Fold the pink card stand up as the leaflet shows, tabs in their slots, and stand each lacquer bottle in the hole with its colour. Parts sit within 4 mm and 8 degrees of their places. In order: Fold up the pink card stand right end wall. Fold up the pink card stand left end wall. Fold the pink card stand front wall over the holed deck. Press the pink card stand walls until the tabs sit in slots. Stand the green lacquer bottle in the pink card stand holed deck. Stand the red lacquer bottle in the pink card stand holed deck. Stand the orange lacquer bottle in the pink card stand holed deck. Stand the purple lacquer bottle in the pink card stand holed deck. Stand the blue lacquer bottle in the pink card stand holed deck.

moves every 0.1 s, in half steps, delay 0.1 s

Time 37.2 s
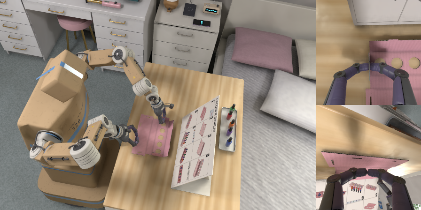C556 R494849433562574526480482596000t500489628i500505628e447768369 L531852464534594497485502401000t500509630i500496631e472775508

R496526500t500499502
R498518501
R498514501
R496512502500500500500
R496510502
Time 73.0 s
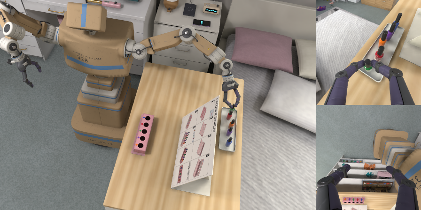C556 R354815499526597497516498599089t500447646i500552647e316754555 L627838482528571435408500461010t500513646i500486646e559781561

Lt500489495
hold
L496492502i500517493e496492497
L485468505e486470503
L466446508500502500500e475454512
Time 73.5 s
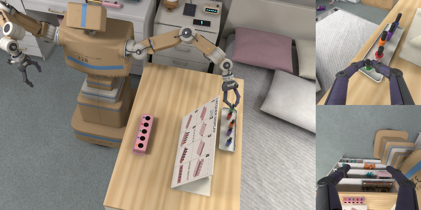C556 R354815499526597497516498599089t500447646i500552647e316754555 L627838482528571435408500461009t500513645i500486646e559781561

L436440511498506501500e465446533
L413454513498506501500e459448549
L400468518500506500500e461460561
L395480518500508500500
L394486516500510500500
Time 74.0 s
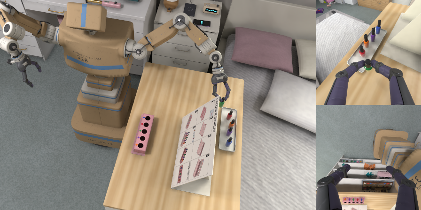C556 R354815499526597497516498599089t500447646i500552647e316754555 L607827485526571434407501464009t500513645i500486646e549768571

L391492513501510502500e467488552
L391494509501512502500e481506552
L392494502501514502500e496524546
L392494493501518502500e510536535
L395494485501520502500e523544520
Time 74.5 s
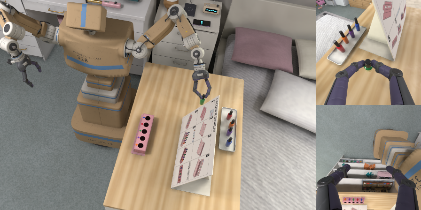C556 R354815499526597497516498599089t500447646i500552647e316754555 L580825487519571432404501474009t500513645i500486646e543767585

L398494474501524502500e536548500
L398496465501528502500e546550480
L405496455500530500500e545538460
L410496448500530500500e534516446
L410496439501532502500
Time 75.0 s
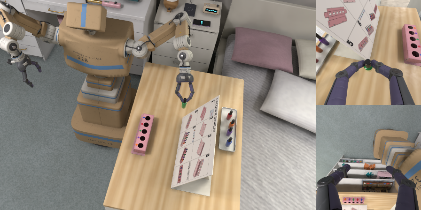C556 R354815499526597497516498599089t500447646i500552647e316754555 L554825478504571429400501496009t500513645i500486646e551778584

L413496436499532503500
L420496432498528501500e514486420
L426496425498526501500e510484411
L432496420498524501500
L438496414498522501500
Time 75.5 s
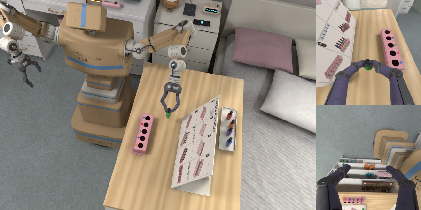C556 R354815499525597497516499599089t500447646i500552647e316754555 L533825459485571431402500521009t500513645i500486646e556776565

L438496419498518501500
L429498428498516501500
L414500446497512499500
L406504466497508499500
L422502487
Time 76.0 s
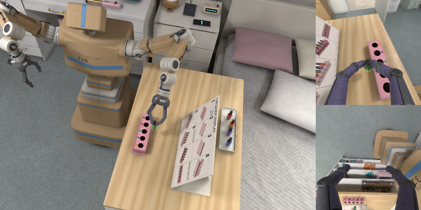C556 R354815499525597497516499599089t500447646i500552647e316754555 L514826441476571434406500534009t500513645i500486646e551771541

L444500499498502501500
L467498505498502501500
L482498504
hold
hold
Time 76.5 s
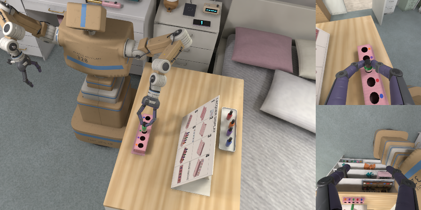C556 R354815499526597497516498599089t500447646i500552647e316754555 L503827440475571434407500536009t500513645i500486646e547767536

hold
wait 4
L500500504
L502502504
L502506504
L499508503
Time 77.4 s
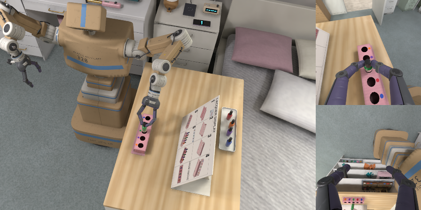C556 R354815499526597497516498599089t500447646i500552647e316754555 L503828440475571434407500536009t500513645i500486646e547767536

L499512503
L499512503
hold
hold
hold
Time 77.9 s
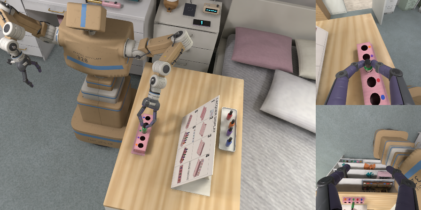C556 R354815499526597497516498599089t500447646i500552647e316754555 L503831440475571434407500536009t500513645i500486646e548769535

L499510503
L499522503
L499530503
L499526503
L499522503
L499514503
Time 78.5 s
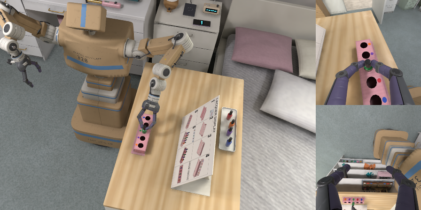C556 R354815499526597497516498599089t500447646i500552647e316754555 L503836440475571434407500536009t500513645i500486646e549771533

hold
hold
hold
Lt500494498i500509497
L499494503t500499500i500501500
L500484504t500502500i500498500
